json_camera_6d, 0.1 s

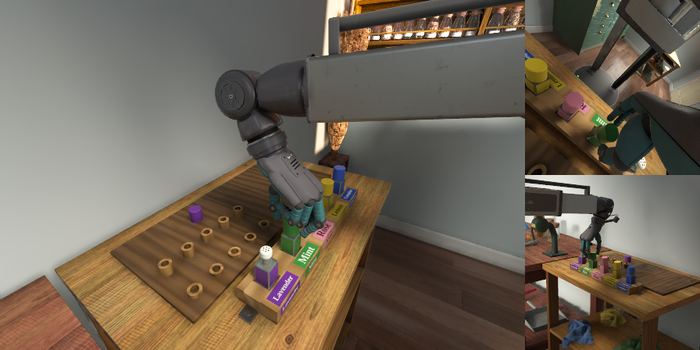R 54 82 430, -11 85 52, 85 35 -39, 42, tips 15 19 122, 24 76 123, 6 76 123, -8 32 78, -18 32 71. Camera 367, -2 -89 -46
{"arm": {"position": [0.054, 0.082, 0.430], "rotation": [0.514, -0.402, 0.758, 0.851, 0.348, -0.393], "gripper": 0.042, "thumb": [0.015, 0.019, 0.122], "index": [0.024, 0.076, 0.123], "middle": [0.006, 0.076, 0.123], "ring": [-0.008, 0.032, 0.078], "little": [-0.018, 0.032, 0.071]}}

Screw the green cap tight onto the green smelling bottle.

{"arm": {"position": [0.054, 0.081, 0.430], "rotation": [0.553, -0.397, 0.732, 0.827, 0.366, -0.426], "gripper": 0.031, "thumb": [0.015, 0.024, 0.122], "index": [0.024, 0.070, 0.123], "middle": [0.006, 0.071, 0.123], "ring": [-0.008, 0.032, 0.078], "little": [-0.018, 0.033, 0.071]}}
